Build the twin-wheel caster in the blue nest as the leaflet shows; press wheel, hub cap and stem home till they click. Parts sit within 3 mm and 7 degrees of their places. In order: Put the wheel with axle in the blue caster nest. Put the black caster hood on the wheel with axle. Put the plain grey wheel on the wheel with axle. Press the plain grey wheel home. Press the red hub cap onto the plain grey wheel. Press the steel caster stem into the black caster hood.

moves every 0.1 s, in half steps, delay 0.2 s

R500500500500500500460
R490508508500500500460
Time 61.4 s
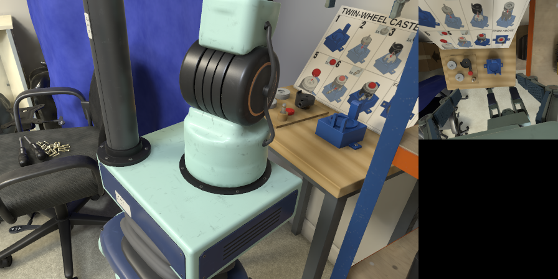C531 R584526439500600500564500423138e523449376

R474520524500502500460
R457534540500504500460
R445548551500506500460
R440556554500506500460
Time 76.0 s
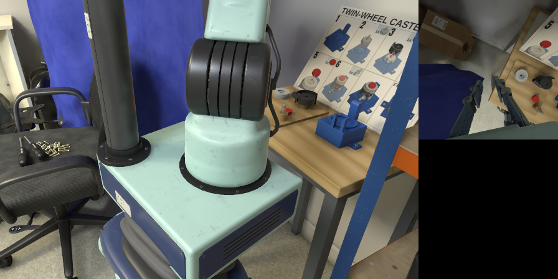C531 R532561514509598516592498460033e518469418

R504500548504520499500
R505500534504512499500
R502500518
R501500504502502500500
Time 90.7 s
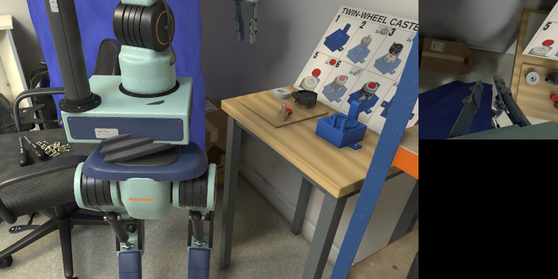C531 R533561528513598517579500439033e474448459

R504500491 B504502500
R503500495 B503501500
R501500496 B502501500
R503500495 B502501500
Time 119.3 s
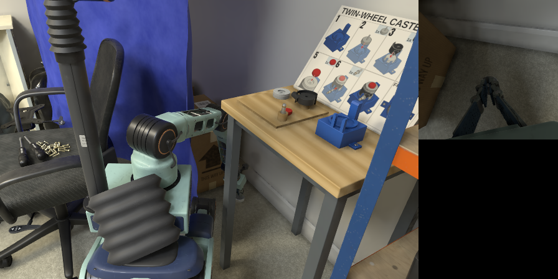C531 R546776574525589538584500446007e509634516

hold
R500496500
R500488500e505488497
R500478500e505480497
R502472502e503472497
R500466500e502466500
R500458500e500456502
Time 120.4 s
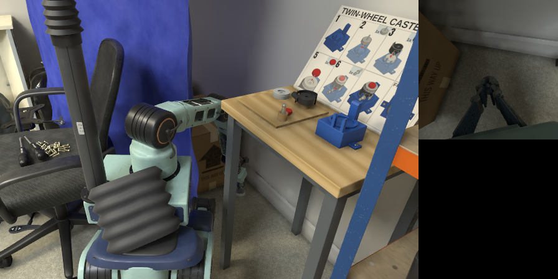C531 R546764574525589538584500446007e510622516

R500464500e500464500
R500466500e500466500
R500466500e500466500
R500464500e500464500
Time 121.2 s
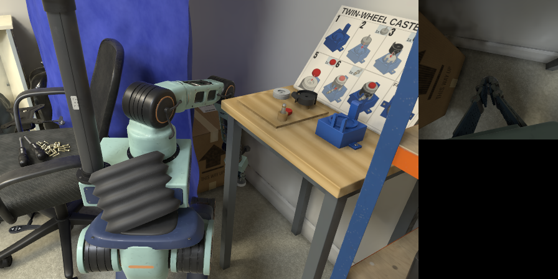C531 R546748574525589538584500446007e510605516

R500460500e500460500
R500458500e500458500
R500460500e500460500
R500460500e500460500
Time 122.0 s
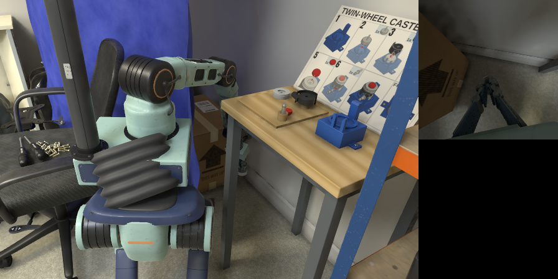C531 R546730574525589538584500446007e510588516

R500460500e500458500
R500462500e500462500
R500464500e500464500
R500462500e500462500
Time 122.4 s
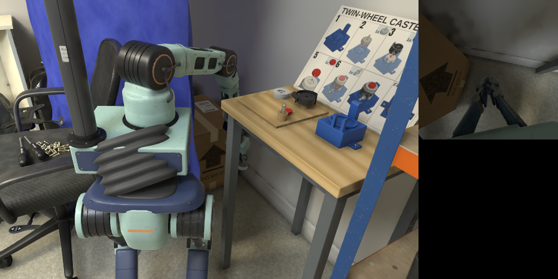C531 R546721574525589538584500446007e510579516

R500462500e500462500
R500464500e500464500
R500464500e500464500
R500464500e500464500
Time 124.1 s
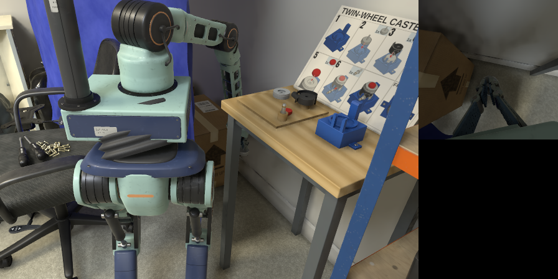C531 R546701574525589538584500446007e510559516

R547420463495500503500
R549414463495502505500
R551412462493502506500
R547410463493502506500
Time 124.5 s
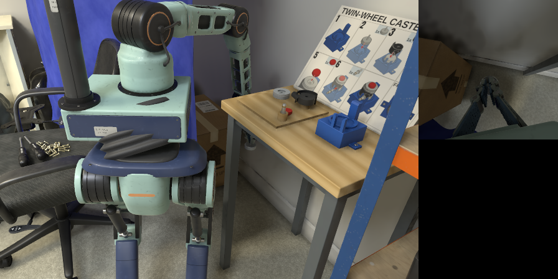C531 R554687568524590535583500445007e518544513

R541408464495502503500
R536404466495504503500
R532400467495504503500
R526402470495502503500
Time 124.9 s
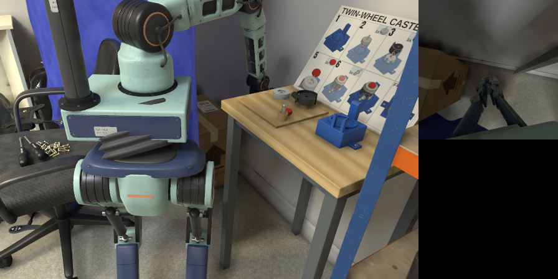C531 R564668560521593531582500443007e525525506

R523400473495502503500
R519398475495502503500
R516396478495502503500
R512396481495500503500
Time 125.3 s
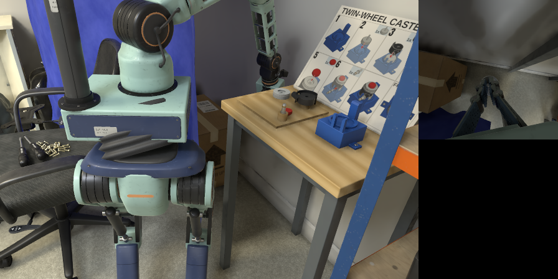C531 R570646553520594528581500441007e526505499

R509394484497500503500
R506392489497498503500
R505390493497498503500
R505392495497498503500
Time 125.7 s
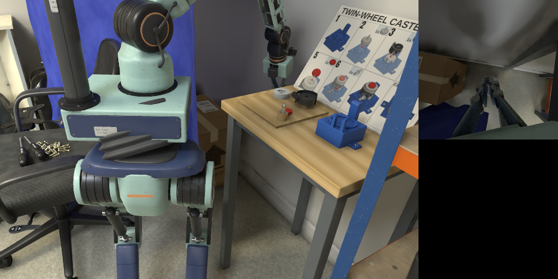C531 R573623548518595525581500441007e521488492

R505394493498496502500
R506392490
R504396483500500500500
R506398470500504500500
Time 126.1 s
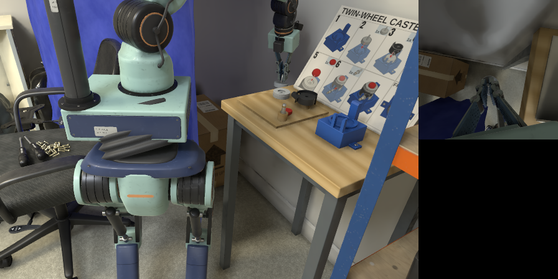C531 R573599547516596524582500443007e514475484

R509404455502506498500
R513418438503512497500
R514430423505516497500
R517442410505520497500
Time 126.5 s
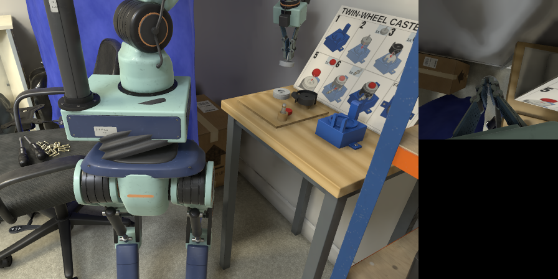C531 R575577540518595524581500441007e506464475

R521456406505520495500
R524466405505520495500
R528472400503520495500
R531482399503518495500
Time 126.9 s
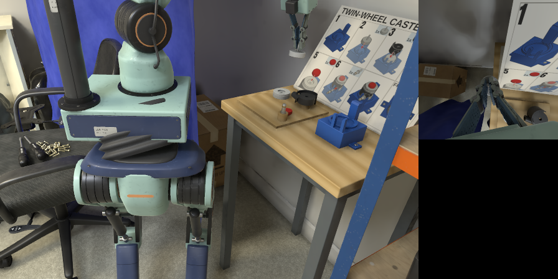C531 R578564522524594526572500430007e497455463

R535488398503518495500
R539494397503516495500
R540500401501514496500
R544506402501514496500
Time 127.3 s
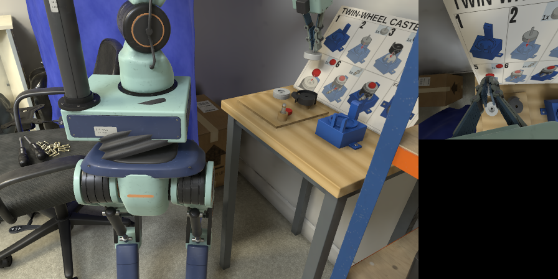C531 R584560499532591525561500421007e492451454

R545510404501512496500
R541510415501510496500
R534510431502510498500
R522506452502508498500
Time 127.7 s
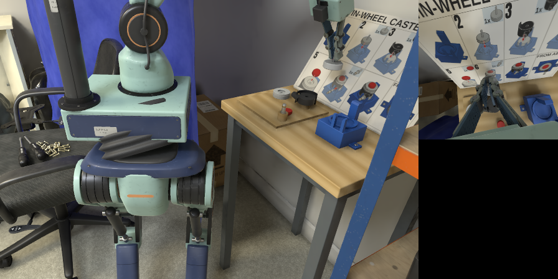C531 R593561478537590523553500415007e494452449

R513504473
R505502487500502498500
hold
hold
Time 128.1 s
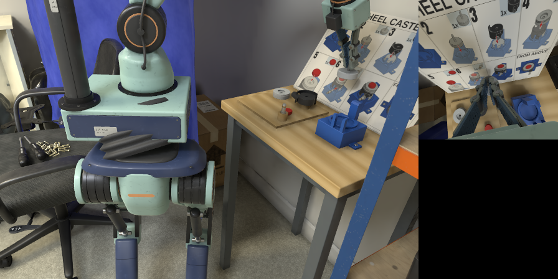C531 R598562467539589522549500413007e497453446

hold
B492503500
B478507500
B463512500
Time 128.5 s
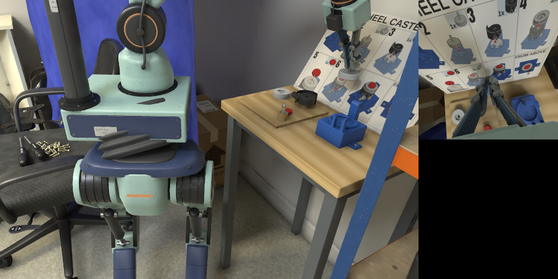C531 R599562466540589522548500412007e497453446

B453515500
B447517500
B449516499
B457514499
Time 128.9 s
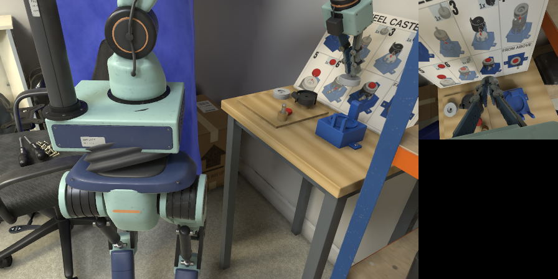C531 R594562452540589522548500412007e492453432

B469510500
R500500502 B483505500
hold
hold
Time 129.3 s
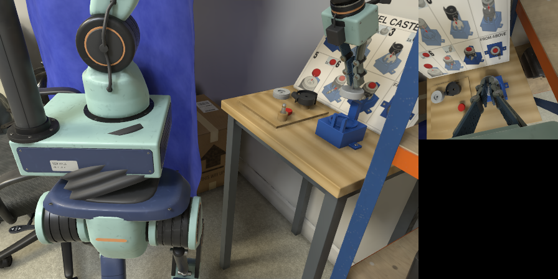C531 R588562432540589522548500412007e486453412

hold
hold
hold
hold
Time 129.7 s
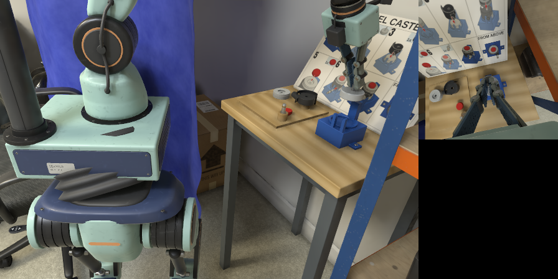C531 R588562432540589522548500412007e486453411

R496506499
R493516495
R493524497
R496530499
R498536498
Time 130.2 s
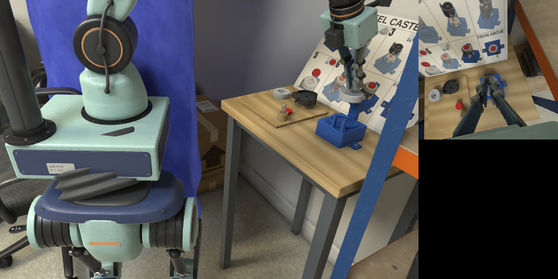C531 R587564431540589522548500412007e486453411

R500536498
R500538500
R500534500
R500532500
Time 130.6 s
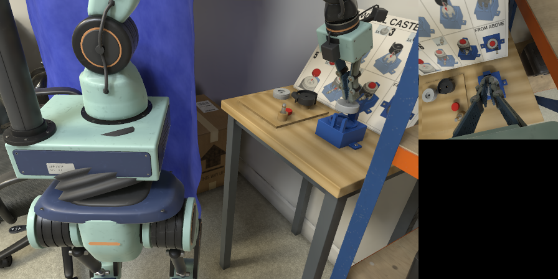C531 R587571431540589522548500412007e490455410

R500524500
R500518500
R500512500
hold
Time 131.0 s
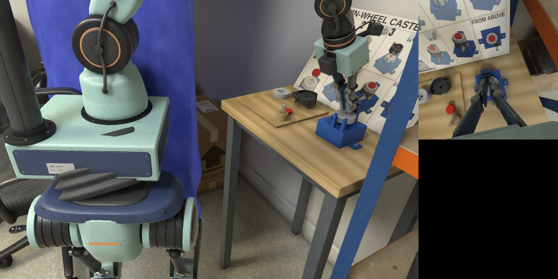C531 R587578431540589522548500412007e494457409

hold
R500502500500500500511
hold
hold
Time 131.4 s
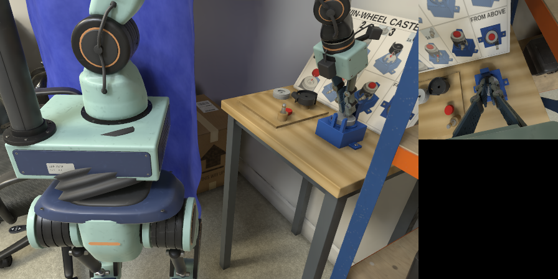C531 R587580431540589522548500412007e495457409

hold
hold
hold
R500474500500500500540
R498452502500502500540
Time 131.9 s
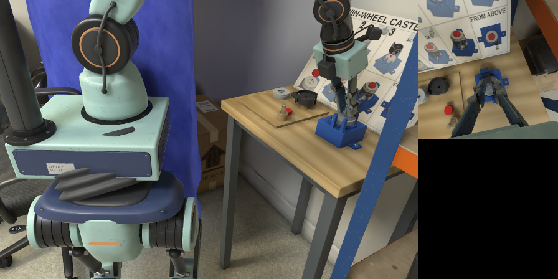C531 R587580431540589522548500412018e495457409

R494452511501512504540
R495470524504522507540
R495482532504530507540
R491486535504534507500
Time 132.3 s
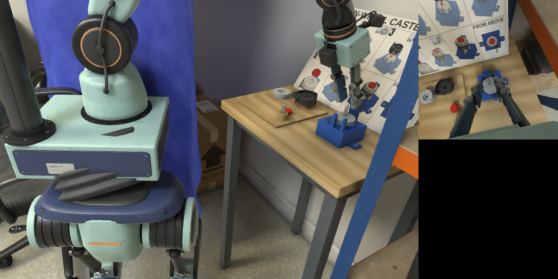C531 R586572432540589521545501411037e490455412

R489490535504534509500
R490496531504534511500
R492498528504534509500
R492498528504534509500
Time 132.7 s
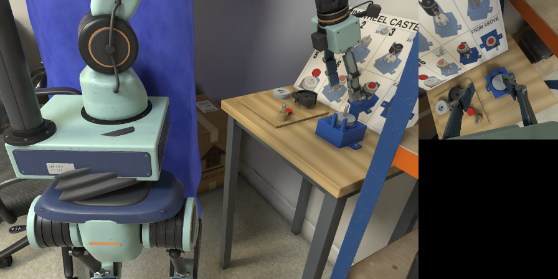C531 R584569439538591515522506403077e487454420

R492496528504536509500
R493498526504536509500
R492500528504534509500
R491502526504534509500
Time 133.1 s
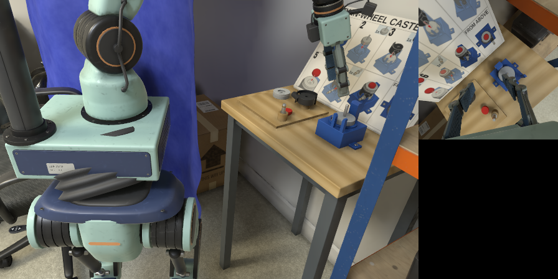C531 R583568444535593509499510400077e486455428

R493502524504534509500
R493502524504534511500
R493500526504534511500
R493502526504534509500
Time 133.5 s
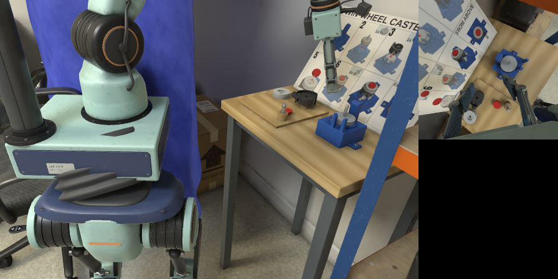C531 R581568451529596502469512406077e486457435

R491504526504534509500
R493504526504534509500
R493504526504534509500
R491504526504534509500
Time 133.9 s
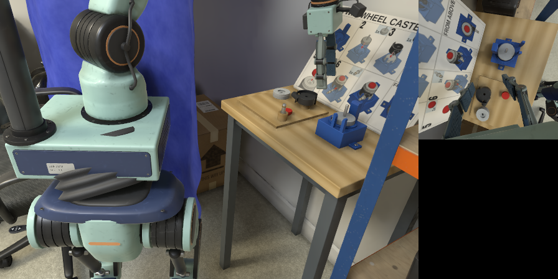C531 R580569456522598499445512417077e487460441

R491506526504534509500
R493508526504534509500
R492510528504534509500
R490512529504534509500
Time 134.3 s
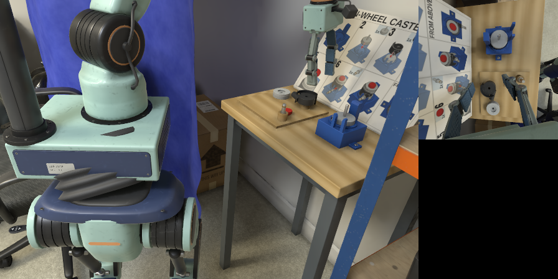C531 R578569462515599497427510433077e490464447

R492514528506534509500
R492520528506534509500
R493526524504532509500
R494528522504528507500
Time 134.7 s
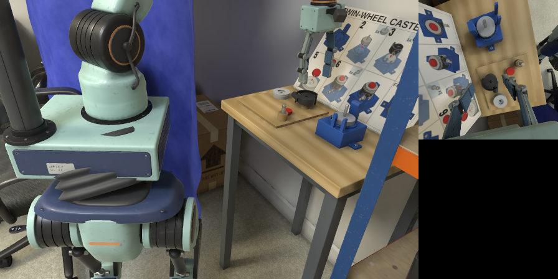C531 R576572469507600498410505458077e492469452

R497528513503522505500
R497524507503514503500
R498520502
R500516500500502500500
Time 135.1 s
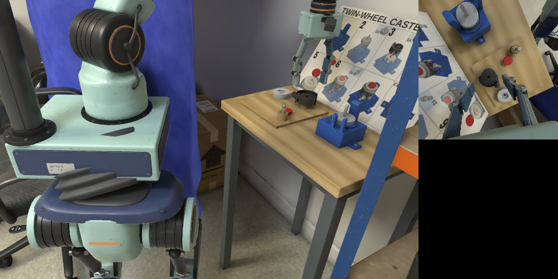C531 R575578473501600499402501478077e495473456

hold
hold
hold
hold
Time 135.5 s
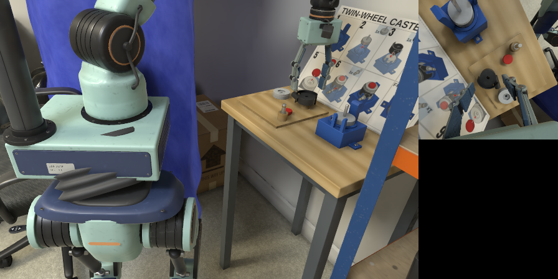C531 R575581473500600500402500481077e496475457

R502516498500496500500
R501532496500492500500
R501536496
R500528498
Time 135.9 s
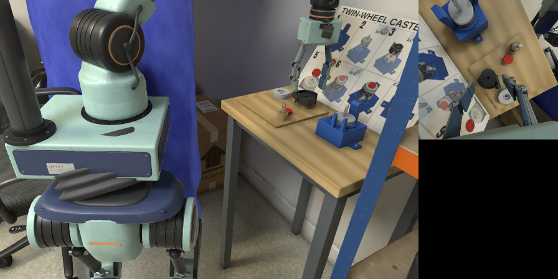C531 R575582473500600500402500480077e497475457

R498520500
R498514502
hold
hold
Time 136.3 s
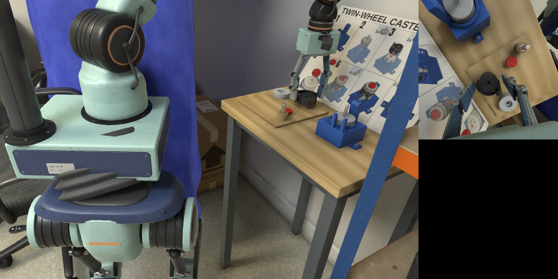C531 R575589473500600500403500478077e499477458

R500500500500500500470
hold
hold
hold
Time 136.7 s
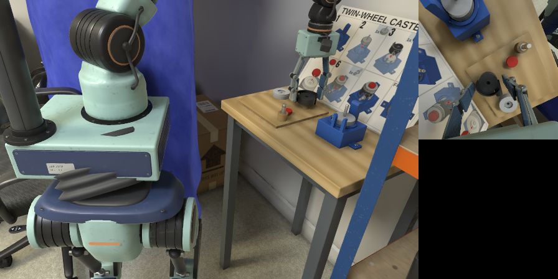C531 R575590473500600500403500478076e499478458

hold
hold
hold
hold
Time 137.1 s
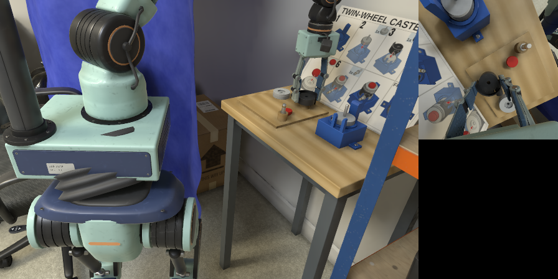C531 R575590473500600500403500478060e499478458

R500476498500498500500
R502452498500492500500
R502446491500480500500
R505454485500470500500
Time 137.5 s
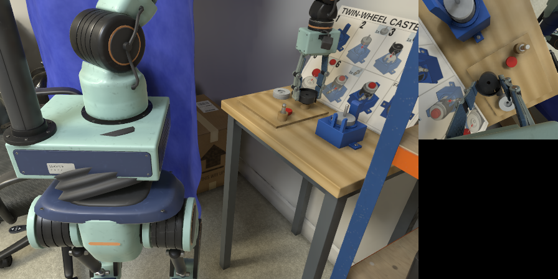C531 R575586473500600500403500476059e498477457

R506462478500466502500
R507468476500466502500
R509474474500464500500
R509480474500464500500
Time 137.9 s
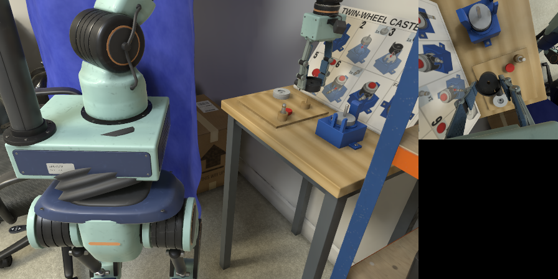C531 R576577469500600500410500456059e497472453

R507484474500464500500
R509484474500464500500
R507486474500464500500
R507488474500466500500
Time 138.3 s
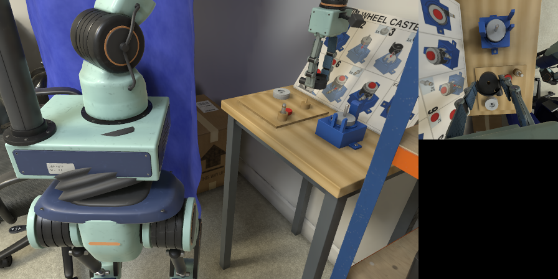C531 R578572463500600500426500433059e498469448

R507490474500464500500
R507490474500466500500
R507490474500466500500
R507490476500464500500
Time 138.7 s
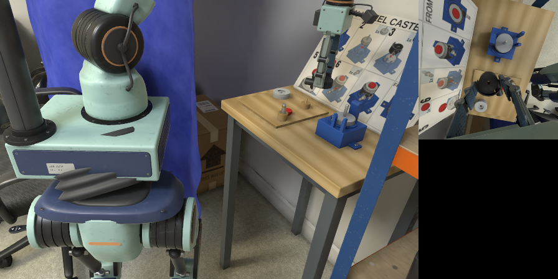C531 R579570458500600500447500415059e499468443

R509492474498464500500
R509492474500464500500
R509494474500464500500
R506494472500466500500
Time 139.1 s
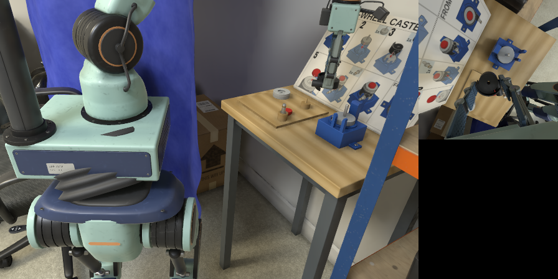C531 R581568452500600500472500404059e500466439

R506494472500464500500
R508494470500464500500
R510496469500466500500
R510498469500466500500
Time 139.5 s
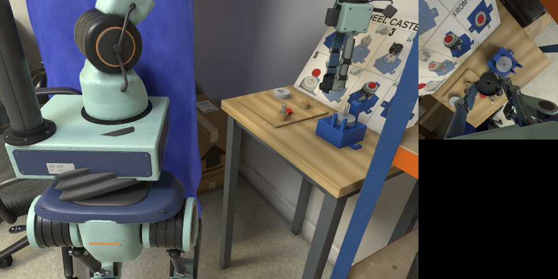C531 R582567446500600500499500400059e501465435

R509498465500464500500
R509500465500464498500
R510504463500468498500
R510508463500470500500
